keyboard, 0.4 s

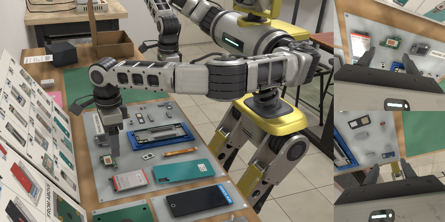R 6 509 1076, 0 100 0, -28 0 96, 59. L -146 530 745, 1 100 0, -34 0 94, 76. Base. Camera 596, 0 50 87, 100 0 0

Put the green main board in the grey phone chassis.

R> d2 f45 s2 e1 L> f20
